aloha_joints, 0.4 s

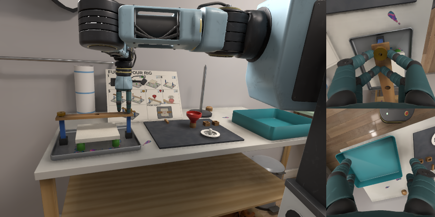R joints 109 54 -93 108 -75 98 145, 441 -208 289, 0 0 -100, 0 100 0, 112, tips 19 -66 131, 19 66 131, -19 66 131, -19 -66 131. L joints 92 103 -100 107 -92 82 -167, 340 516 133, 0 -1 -100, -99 -16 0, 21, tips 19 18 131, 19 -19 131, -19 -7 127, -19 7 127. Torso joints 714. Base. Camera -390 389 338, 96 -4 -26, -3 -100 6
[1.601, 1.799, -1.743, 1.863, -1.614, 1.433, -2.909, 0.19, 0.019, 0.018, 0.131, 0.019, -0.019, 0.131, -0.019, -0.007, 0.127, -0.019, 0.007, 0.127, 1.903, 0.934, -1.628, 1.888, -1.316, 1.709, 2.536, 1.00, 0.019, -0.066, 0.131, 0.019, 0.066, 0.131, -0.019, 0.066, 0.131, -0.019, -0.066, 0.131, 0.714, 0.000, 0.000, 0.000]

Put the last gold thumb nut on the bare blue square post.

[1.585, 1.818, -1.731, 1.890, -1.622, 1.429, -2.615, 0.23, 0.019, 0.022, 0.130, 0.019, -0.022, 0.131, -0.019, -0.010, 0.128, -0.019, 0.010, 0.127, 1.903, 0.933, -1.628, 1.887, -1.316, 1.709, 2.537, 1.00, 0.019, -0.066, 0.131, 0.019, 0.066, 0.131, -0.019, 0.066, 0.131, -0.019, -0.066, 0.131, 0.714, 0.000, 0.000, 0.000]
